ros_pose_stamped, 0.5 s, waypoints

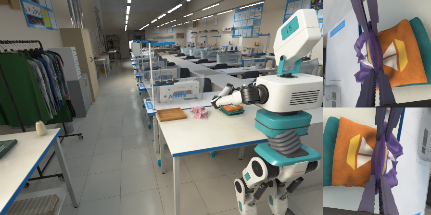R 706 -119 131, 59 27 -76, 78 7 62, 9. L 696 -10 129, 60 -35 -71, -78 -7 -62, 8. Base. Camera -817 884 743, 92 -14 -37, -17 -98 -5
right_pose: {position: {x: 0.7064, y: -0.1191, z: 0.1312}, orientation: {x: 0.606, y: 0.717, z: 0.311, w: 0.147}}
right_gripper: {position: 0.0087}
left_pose: {position: {x: 0.6963, y: -0.0100, z: 0.1292}, orientation: {x: -0.637, y: 0.672, z: -0.363, w: 0.106}}
left_gripper: {position: 0.0077}
base: {forward: 0.0000, left: 0.0000, turn_left: 0.000}

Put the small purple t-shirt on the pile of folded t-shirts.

right_pose: {position: {x: 0.6691, y: -0.1232, z: 0.1100}, orientation: {x: 0.617, y: 0.722, z: 0.288, w: 0.123}}
right_gripper: {position: 0.0044}
left_pose: {position: {x: 0.6592, y: -0.0130, z: 0.1072}, orientation: {x: -0.646, y: 0.677, z: -0.342, w: 0.081}}
left_gripper: {position: 0.0045}
base: {forward: -0.0001, left: 0.0001, turn_left: 0.000}
